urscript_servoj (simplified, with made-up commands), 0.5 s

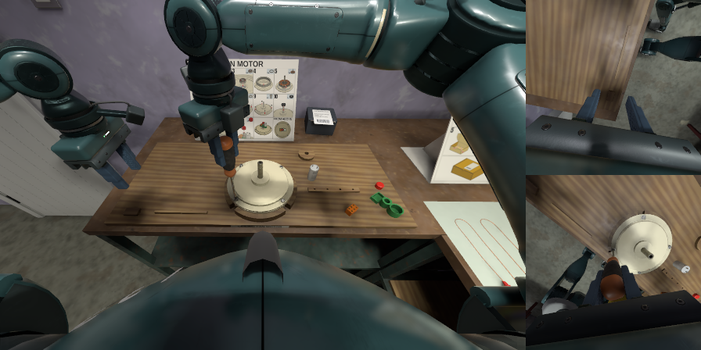R joints 109 2 -90 88 110 -92 32, 383 74 219, -1 -1 -100, 80 -60 0, 29. L joints 131 69 -123 121 105 -87 -42, 370 301 173, 1 -1 -100, -100 0 -1, 46. Torso joints 387. Base. Head 0 48. Camera 108 0 463, 67 0 -74, 0 -100 0
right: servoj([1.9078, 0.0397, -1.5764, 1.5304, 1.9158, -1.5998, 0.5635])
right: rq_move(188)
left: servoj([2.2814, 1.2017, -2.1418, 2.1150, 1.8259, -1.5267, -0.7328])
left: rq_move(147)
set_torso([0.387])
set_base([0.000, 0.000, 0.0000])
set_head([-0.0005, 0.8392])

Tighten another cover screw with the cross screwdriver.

right: servoj([1.9047, 0.0318, -1.5212, 1.4909, 1.8979, -1.6640, 0.2670])
right: rq_move(252)
left: servoj([2.2793, 1.2002, -2.1425, 2.1128, 1.8254, -1.5251, -0.7339])
set_base([0.000, 0.000, 0.0004])
set_head([-0.0019, 0.8374])
